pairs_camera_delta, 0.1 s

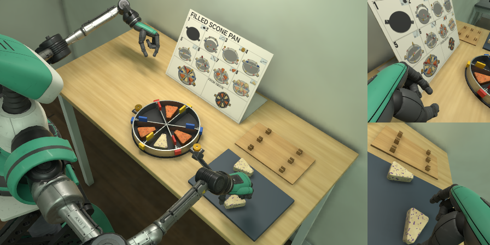R 165 228 1233, 5 64 77, 88 -40 27, 60, tips 15 -5 125, 15 99 126, 6 43 74, -10 40 66, -22 39 59. L -141 -289 1624, 3 99 10, -100 4 -8, 9, tips 15 -30 124, 16 -64 125, 6 -43 74, -10 -40 66, -21 -39 60. Base. Camera 2002, 1 -67 -75

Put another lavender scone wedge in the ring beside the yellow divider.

R: position x=+0 y=+2 z=+2 rotation rx=+0.0 ry=+0.1 rz=+0.0 grip=-1 thumb thumb_x=+0 thumb_y=+2 thumb_z=+0 index index_x=+0 index_y=-2 index_z=+0 middle middle_x=+0 middle_y=+0 middle_z=+0 ring ring_x=+0 ring_y=+0 ring_z=+0 little little_x=+0 little_y=+0 little_z=+0 | L: position x=+0 y=+0 z=+0 grip=+1 thumb thumb_x=+0 thumb_y=+1 thumb_z=+0 index index_x=+0 index_y=+0 index_z=+0 middle middle_x=+0 middle_y=+0 middle_z=+0 ring ring_x=+0 ring_y=+0 ring_z=+0 little little_x=+0 little_y=+0 little_z=+0 | base forward=+0 left=+0 turn_left=+0.0
